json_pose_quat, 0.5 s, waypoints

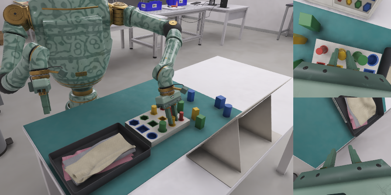R 495 -159 907, 34 0 -94, 94 0 34, 39. L 593 336 809, 32 13 -94, 37 -93 0, 23. Base. Camera 1296 -50 1367, -82 30 -49, 34 94 1
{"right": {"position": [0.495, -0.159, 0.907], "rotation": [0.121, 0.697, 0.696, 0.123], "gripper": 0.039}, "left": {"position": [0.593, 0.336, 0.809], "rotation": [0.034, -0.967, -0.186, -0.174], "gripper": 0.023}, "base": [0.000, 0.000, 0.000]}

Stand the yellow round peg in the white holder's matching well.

{"right": {"position": [0.496, -0.158, 0.906]}, "left": {"position": [0.593, 0.336, 0.807], "rotation": [0.032, -0.967, -0.186, -0.170], "gripper": 0.036}}
